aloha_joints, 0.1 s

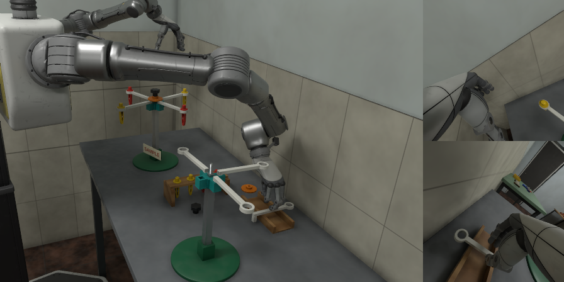R joints 77 57 -113 69 -102 74 -43, 609 -475 62, -1 0 -100, -19 -98 0, 23, tips 15 31 134, 26 70 136, 7 70 135, -11 43 71. L joints 68 62 -44 119 62 -93 64, 659 230 432, 0 0 -100, -100 0 0, 104, tips 9 10 133, 25 -112 135, 7 -113 135, -11 -113 131. Torso joints 768. Base. Camera -200 -1175 705, 57 72 -39, 80 -60 5
[1.183, 1.083, -0.764, 2.078, 1.081, -1.619, 1.122, 1.00, 0.009, 0.010, 0.133, 0.025, -0.112, 0.135, 0.007, -0.113, 0.135, -0.011, -0.113, 0.131, 1.350, 0.989, -1.975, 1.205, -1.772, 1.287, -0.757, 0.22, 0.015, 0.031, 0.134, 0.026, 0.070, 0.136, 0.007, 0.070, 0.135, -0.011, 0.043, 0.071, 0.768, 0.000, 0.000, 0.000]

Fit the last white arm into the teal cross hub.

[1.183, 1.083, -0.764, 2.077, 1.081, -1.620, 1.122, 1.00, 0.009, 0.010, 0.133, 0.025, -0.112, 0.135, 0.007, -0.113, 0.135, -0.011, -0.113, 0.131, 1.344, 0.984, -1.975, 1.198, -1.773, 1.284, -0.757, 0.22, 0.016, 0.031, 0.134, 0.025, 0.070, 0.136, 0.007, 0.070, 0.135, -0.011, 0.043, 0.070, 0.768, 0.000, 0.000, 0.000]
